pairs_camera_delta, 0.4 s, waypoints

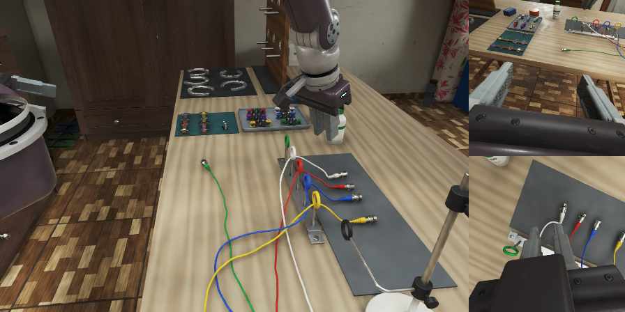R 192 -54 683, 27 68 68, 64 40 -66, 21. L -406 -118 699, 92 13 37, 23 59 -78, 94. Camera 423, -1 -86 -51

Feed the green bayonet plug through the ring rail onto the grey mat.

R: position x=-98 y=+4 z=+14 rotation rx=-5.4 ry=-20.3 rz=-16.3 | L: position x=+0 y=+0 z=+0
